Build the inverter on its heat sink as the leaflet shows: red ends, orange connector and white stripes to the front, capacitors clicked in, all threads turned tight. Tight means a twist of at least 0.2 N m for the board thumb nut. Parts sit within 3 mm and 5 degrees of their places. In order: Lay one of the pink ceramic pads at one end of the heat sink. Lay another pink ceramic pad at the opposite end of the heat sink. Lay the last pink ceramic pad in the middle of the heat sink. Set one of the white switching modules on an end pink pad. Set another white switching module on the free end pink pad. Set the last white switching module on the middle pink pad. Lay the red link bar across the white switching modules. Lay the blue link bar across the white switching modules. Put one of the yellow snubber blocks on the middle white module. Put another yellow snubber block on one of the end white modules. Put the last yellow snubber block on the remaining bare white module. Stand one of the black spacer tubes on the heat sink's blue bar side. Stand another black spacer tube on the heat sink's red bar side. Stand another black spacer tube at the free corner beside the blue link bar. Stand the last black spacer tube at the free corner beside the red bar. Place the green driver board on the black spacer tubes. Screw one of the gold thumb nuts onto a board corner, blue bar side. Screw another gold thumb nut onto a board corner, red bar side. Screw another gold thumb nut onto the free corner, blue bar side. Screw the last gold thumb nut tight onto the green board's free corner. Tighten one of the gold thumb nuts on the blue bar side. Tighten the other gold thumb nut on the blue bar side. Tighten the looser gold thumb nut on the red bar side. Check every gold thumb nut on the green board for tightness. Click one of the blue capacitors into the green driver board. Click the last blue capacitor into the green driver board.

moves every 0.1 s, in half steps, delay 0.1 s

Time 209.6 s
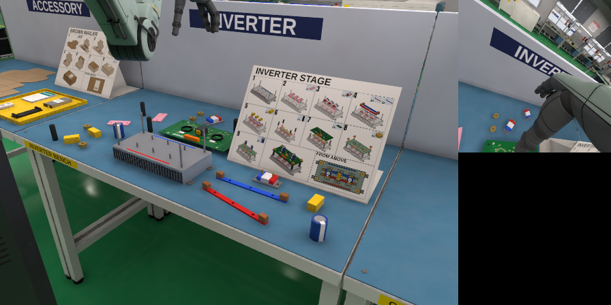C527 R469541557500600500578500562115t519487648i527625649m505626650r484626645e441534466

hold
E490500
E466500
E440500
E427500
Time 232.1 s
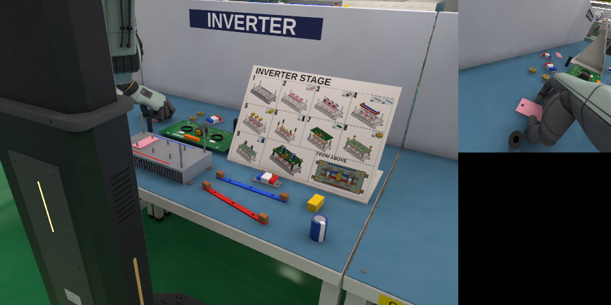C527 R431627570507593536598500481018t523529629i523581631m508553583r487549574e429546477

R535460474500506500500
R557460458502510499500t500506498i501492497m500500497r500501497
R573462443502512499500
R585460437500514500500t500507497m500501497r500501497
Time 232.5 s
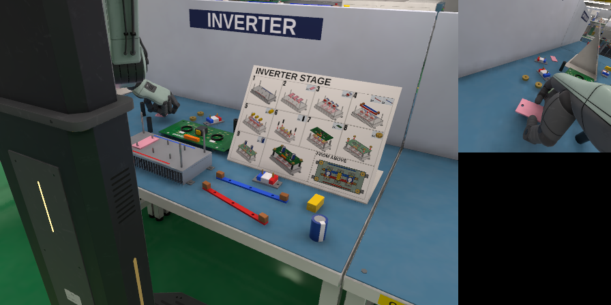C527 R440619563509593537597500476018t523529629i523581631m508553579r487550570e437553465

R589460435500516500500
R587462436499516498500
R580466439499514498500
R574470445499512498500
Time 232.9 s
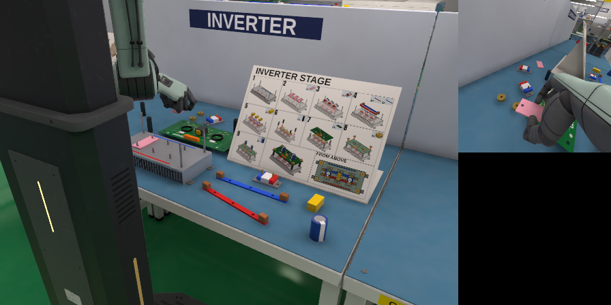C527 R459610549512593535594501466018t523530629i523581631m508554577r487551568e445558451

R559476457499510498500
R542482470499508498500
R522490484
R507498495m500500499r500501499
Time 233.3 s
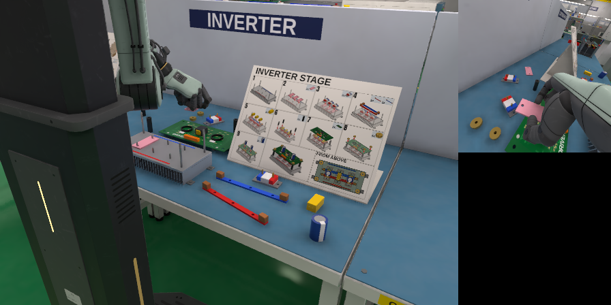C527 R471605540514593534592501460018t523530629i523581631m508554577r487551568e448559445

hold
hold
hold
B494500499
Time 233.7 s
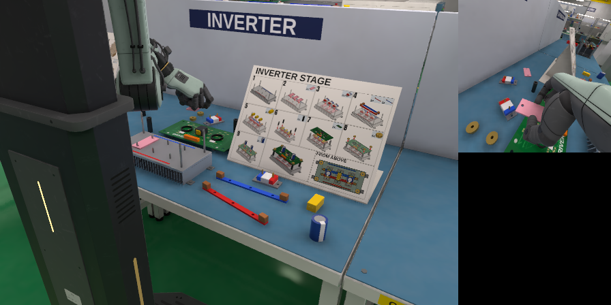C527 R471605540515593534592500460018t523530629i523581631m508554576r487552567e448559445

B484500497
B473500494
R497496492502500499500 B464500492
B456500491
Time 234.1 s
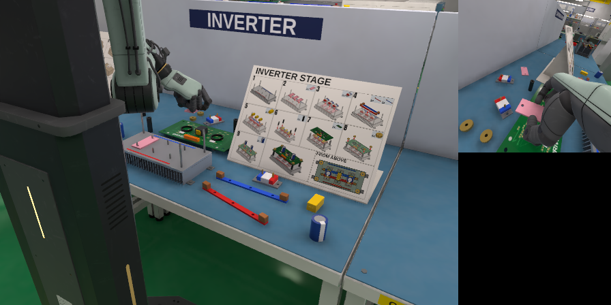C527 R468605533515593534591500459018t523530629i523581631m508554576r487552567e443559435

Rt499505497i501493497 B450501489
Rt499503498i501495498 B446501488
Rt499502498i501496498m500500501r500500501 B444501490
Rm500500502r500499502 B443500491
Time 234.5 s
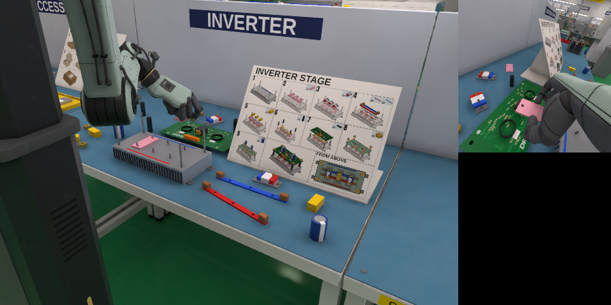C527 R462605512516593534590500456018t522530629i523581631m508554576r487552567e433559414

B446500490
Rm500500502 B451501489
B458501490
B466500495
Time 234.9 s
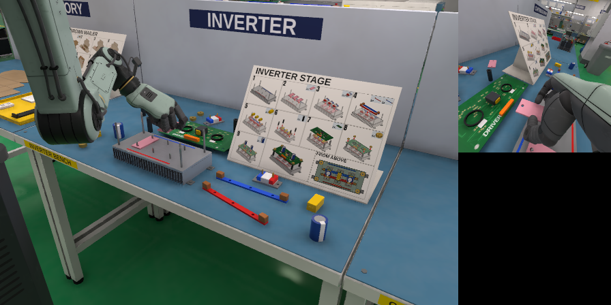C527 R453605490518593533588500453018t522530629i523581631m508554578r487551569e422559395

B476500498
B487500497
hold
hold
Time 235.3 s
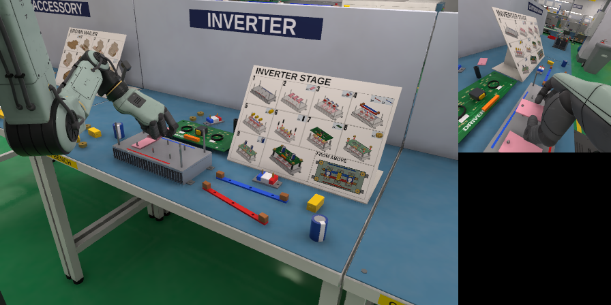C527 R449605482518593533588500452018t522530629i523581631m508554579r487551569e418559389

hold
hold
hold
hold
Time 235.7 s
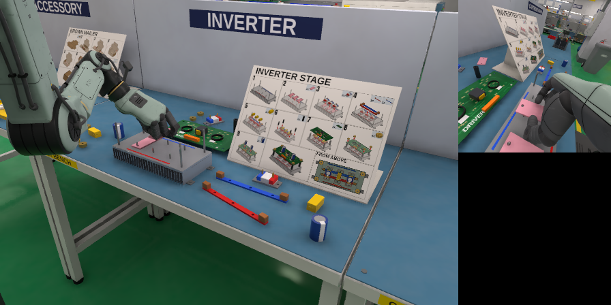C527 R450605483518593533588500452018t522530629i523581631m508554579r487551569e419559390

hold
R501500502
hold
hold
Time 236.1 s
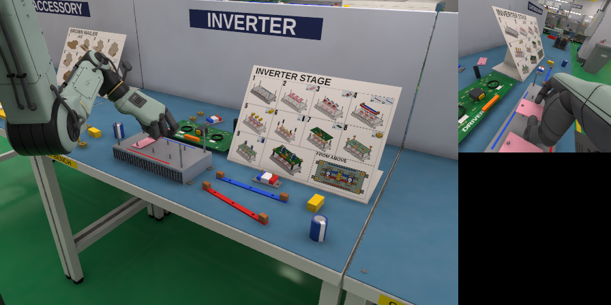C527 R450605483518593533588500452018t522530629i523581631m508554579r487551569e419559390

R516504486500502500500
R534512473500506500500
R545516464500508500500
R548518460500508500500
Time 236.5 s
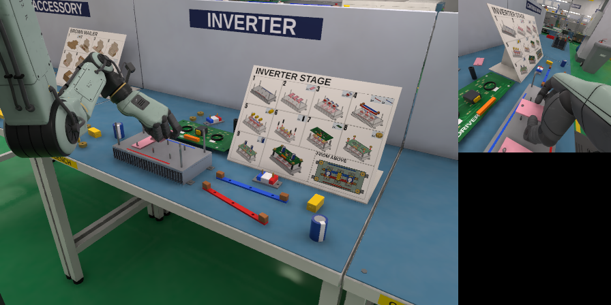C527 R455607479519593532586500449018t522530629i523581631m508554579r487551569e420559386

R538518467500506500500
R527518477499506498500t501502499i501495498r500500501
R513512490t501503499i501494498m500500499r500501500
Rm500500498r500501499
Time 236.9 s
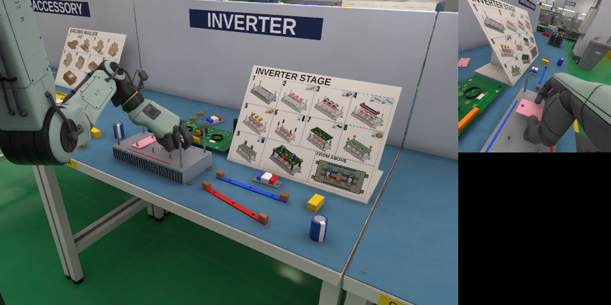C527 R462611473520593531584500446018t522530629i523581631m508554579r487551569e420560382

Rt499502499i500496499
hold
Rm500500501r500499501
R502500499502500499500i501496498
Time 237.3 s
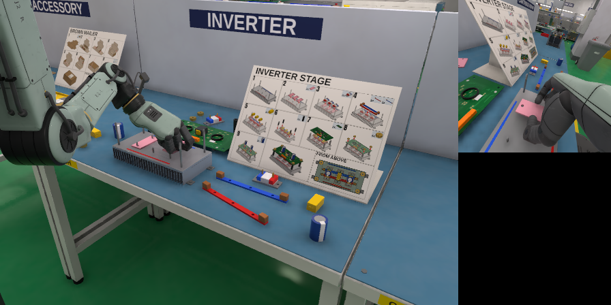C527 R462611473520593531584500445018t522530629i523581631m508554577r487552568e420560382

R502500499504498498500
R501500497505498497500
R499500498505498497500
R499500498503498496500
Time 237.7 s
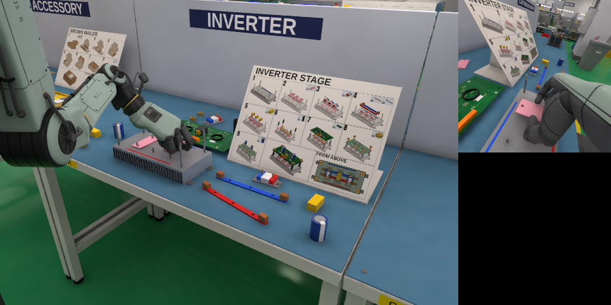C527 R463611472521592534584500446018t522530629i523581631m508554578r487551569e420560380

R499500498503498496500
R500504500
R500506500
R500508500
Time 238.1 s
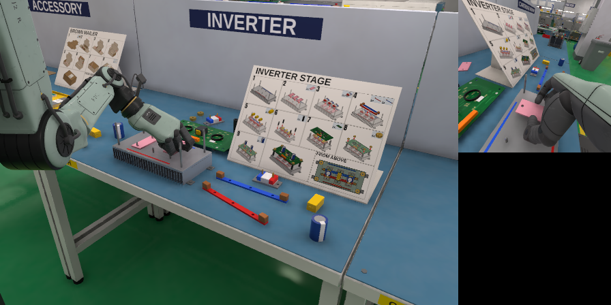C527 R463612472523591536585500447018t522530629i523581631m508554578r487551569e420560379

R500510500
R500510500
R500508500
R500508500
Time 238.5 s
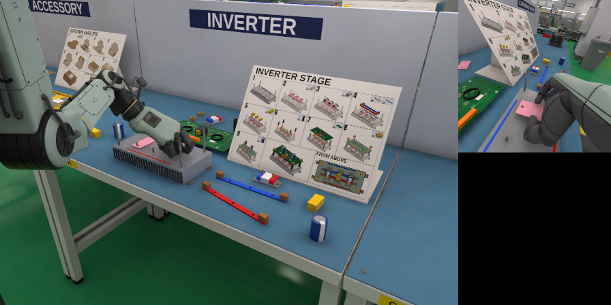C527 R463614472523591536585500447018t522530629i523581631m508554578r487551569e420560379

R500510500
R502510499
R502508499
hold
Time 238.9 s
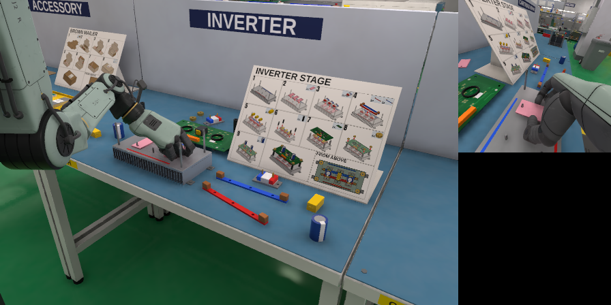C527 R463616472523591536585500447019t522530629i523581631m508554578r487551569e420560379

R499502498
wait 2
R500502500t500502499i500497499
Rt500501500i500499500
Rt500499500i500501500
hold
Rt500498500
Ri500502500
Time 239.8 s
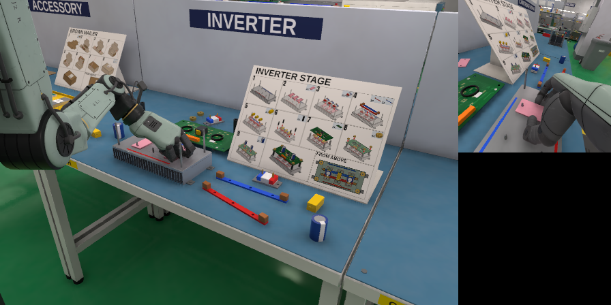C527 R463616472523591536585500447020t523528629i523582631m508554578r487551569e420560379

R500498500
R500478500t500495500i500504500
R500454500t499493501i499507500m500499505r500499505
R500436500t500496500m500500507r500499506
R500430500t500499499m500500507r500499507
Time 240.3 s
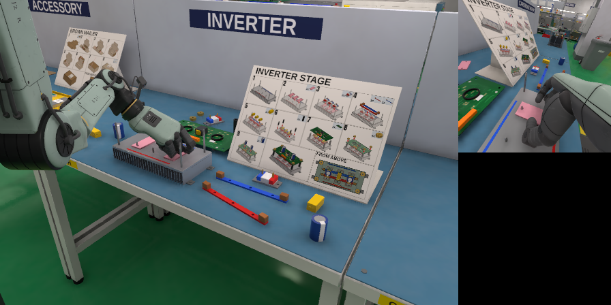C527 R463610472523591536585500447029t522522630i523588631m508553581r487550572e420560378

R501436502t500500499m500500506r500499505
R501450502m500499505r500499504
R500472500
hold
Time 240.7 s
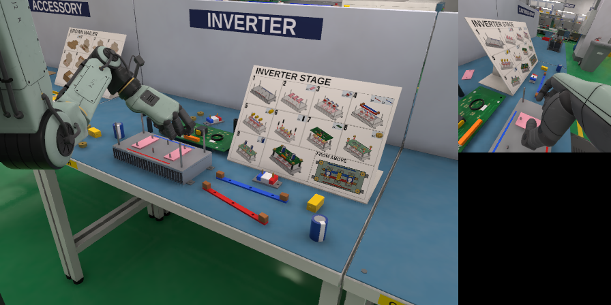C527 R463597472522591536585500447030t522522629i522590631m508552589r487548579e420560379

hold
hold
hold
B504500502
B513500505
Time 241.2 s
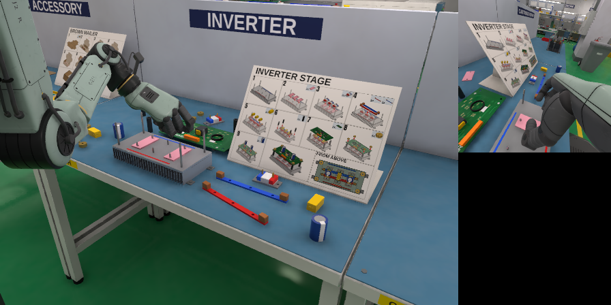C527 R463597472523591536585500447030t522522629i522590631m508552589r487548579e420560380

B522500508
B531500512
B539501516
B547501518
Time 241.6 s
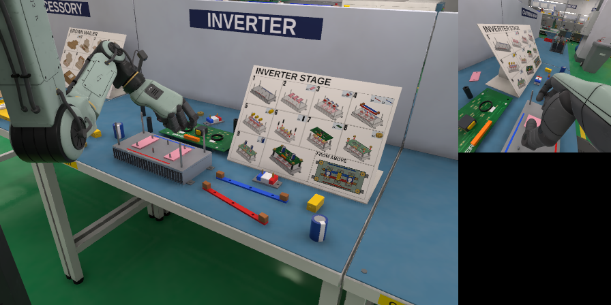C527 R465596483522590537586500450030t522522629i522590631m508552589r487548579e426560391

B552501518
B555501520
B558501522
B559501522
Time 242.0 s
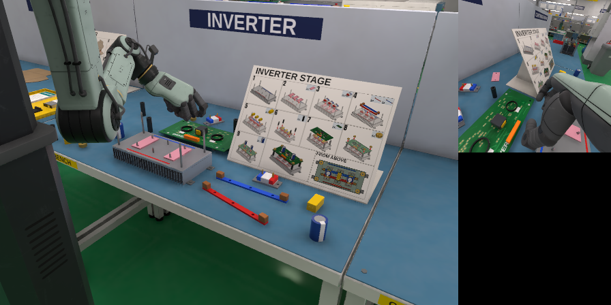C527 R470597506519591538589500455030t522522629i522590631m508552589r487548579e437560413

B558501522
R498500501 B556501521
B552501519
B547501517
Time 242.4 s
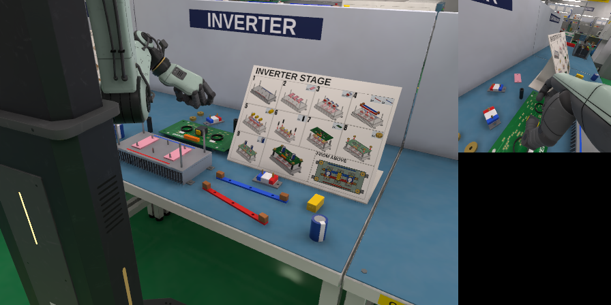C527 R473597532517591539592500461030t522522629i522590631m508552589r487548579e446560436

R501498498 B540501515
B532501512
B523500508
B514500504
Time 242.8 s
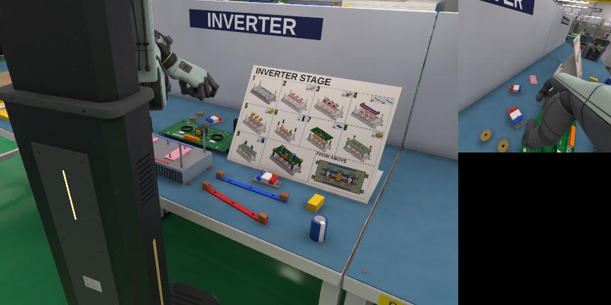C527 R474597549515591539594500465030t522522629i522590631m508552589r487548579e451560450

hold
hold
R503500497500502500500 B500500500
R525506494500512500500
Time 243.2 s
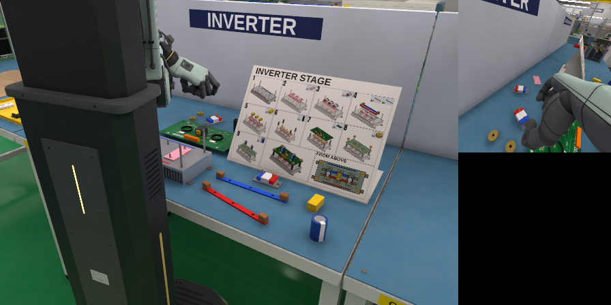C527 R474597551515591540594500466030t522522629i522590631m508552589r487548579e451560452

R552516494500524500500
R578524490500538500500
R594526482500548500500
R602528480500552500500
